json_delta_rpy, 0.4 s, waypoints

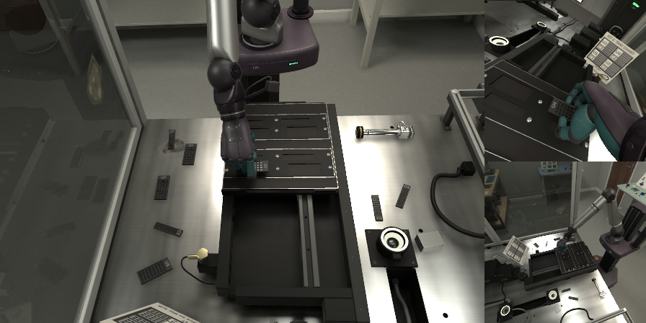R 569 -93 946, 3 22 -97, 99 -15 0, 17, tips 17 24 107, 18 68 108, 6 45 63, -10 42 56, -22 42 51. Base. Camera 1159 -148 1706, -63 3 -78, 12 99 -6

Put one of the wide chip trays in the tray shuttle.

{"arm": {"position": {"x": -0.3, "y": -0.4, "z": -7.3}, "rotation": {"roll": -2.3, "pitch": 0.2, "yaw": -0.9}, "grip": 0.01, "thumb": {"thumb_x": -0.1, "thumb_y": 6.9, "thumb_z": -3.0}, "index": {"index_x": 1.3, "index_y": -9.0, "index_z": -4.0}, "middle": {"middle_x": 0.0, "middle_y": 0.0, "middle_z": -0.1}, "ring": {"ring_x": -0.5, "ring_y": -0.5, "ring_z": 0.5}, "little": {"little_x": 0.4, "little_y": 0.0, "little_z": -0.1}}, "base": {"forward": 0.0, "left": 0.1, "turn_left": 0.0}}
